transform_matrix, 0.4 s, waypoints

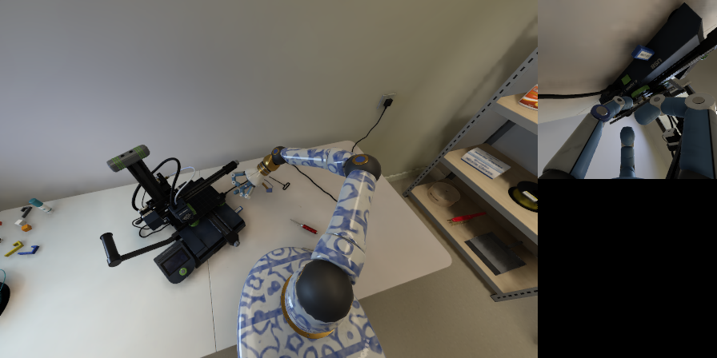R 535 130 821, -8 80 -59, -45 50 74, 10, tips 0 0 146, 16 9 109, -17 10 108. Base. Camera 13 130 1529, 61 -17 -78, -27 -96 0
matrix: -0.891 -0.447 -0.080 0.535 -0.324 0.503 0.802 0.130 -0.318 0.740 -0.593 0.821; gripper: 0.010; thumb: 0.000 0.000 0.146; index: 0.016 0.009 0.109; middle: -0.017 0.010 0.108
base: 0.000 0.000 0.000

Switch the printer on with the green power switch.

matrix: -0.886 -0.454 -0.095 0.544 -0.339 0.494 0.801 0.155 -0.317 0.741 -0.592 0.781; thumb: 0.000 0.000 0.147; index: 0.017 0.009 0.108; middle: -0.017 0.010 0.109
